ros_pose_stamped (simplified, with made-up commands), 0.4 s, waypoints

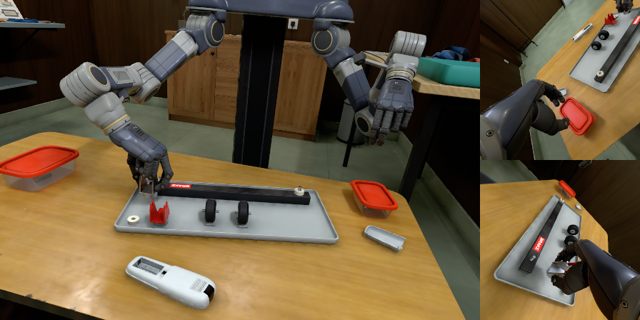R 574 -292 563, 1 0 -100, 12 99 0, 25, tips 15 28 124, 23 68 125, 5 68 125, -10 42 56, -22 41 51. L 488 241 675, 0 0 -100, -90 44 0, 32, tips 14 -23 125, 23 -70 125, 6 -70 125, -10 -40 66, -21 -39 60. Base. Camera 1195 -140 901, -91 7 -40, 4 100 8
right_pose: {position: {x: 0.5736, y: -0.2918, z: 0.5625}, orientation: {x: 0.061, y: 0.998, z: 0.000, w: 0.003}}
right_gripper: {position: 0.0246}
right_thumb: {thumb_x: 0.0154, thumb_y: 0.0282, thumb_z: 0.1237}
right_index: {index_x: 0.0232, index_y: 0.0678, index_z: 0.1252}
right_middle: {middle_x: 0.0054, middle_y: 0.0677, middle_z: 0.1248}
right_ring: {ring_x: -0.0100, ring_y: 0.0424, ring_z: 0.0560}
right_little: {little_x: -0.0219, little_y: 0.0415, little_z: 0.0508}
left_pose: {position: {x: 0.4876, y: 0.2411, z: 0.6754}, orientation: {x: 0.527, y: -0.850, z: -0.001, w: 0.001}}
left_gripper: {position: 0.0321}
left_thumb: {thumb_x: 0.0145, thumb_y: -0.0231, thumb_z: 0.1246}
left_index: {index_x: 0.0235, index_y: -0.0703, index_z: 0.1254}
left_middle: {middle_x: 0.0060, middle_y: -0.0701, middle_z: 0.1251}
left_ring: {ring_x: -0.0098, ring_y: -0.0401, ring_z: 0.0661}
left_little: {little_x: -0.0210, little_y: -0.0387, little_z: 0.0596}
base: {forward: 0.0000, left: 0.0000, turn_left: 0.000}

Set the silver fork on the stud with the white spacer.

right_pose: {position: {x: 0.5628, y: -0.2135, z: 0.6030}, orientation: {x: 0.281, y: 0.960, z: -0.003, w: 0.003}}
right_gripper: {position: 0.0098}
right_thumb: {thumb_x: 0.0194, thumb_y: 0.0651, thumb_z: 0.1066}
right_index: {index_x: 0.0211, index_y: 0.0463, index_z: 0.1179}
right_middle: {middle_x: 0.0051, middle_y: 0.0482, middle_z: 0.1166}
right_ring: {ring_x: -0.0101, ring_y: 0.0426, ring_z: 0.0558}
right_little: {little_x: -0.0216, little_y: 0.0415, little_z: 0.0507}
left_pose: {position: {x: 0.4874, y: 0.2413, z: 0.6753}, orientation: {x: 0.527, y: -0.850, z: 0.000, w: 0.001}}
left_thumb: {thumb_x: 0.0146, thumb_y: -0.0224, thumb_z: 0.1246}
left_index: {index_x: 0.0239, index_y: -0.0711, index_z: 0.1253}
left_middle: {middle_x: 0.0060, middle_y: -0.0707, middle_z: 0.1250}
left_ring: {ring_x: -0.0098, ring_y: -0.0402, ring_z: 0.0659}
left_little: {little_x: -0.0207, little_y: -0.0386, little_z: 0.0595}
base: {forward: 0.0000, left: -0.0001, turn_left: 0.000}
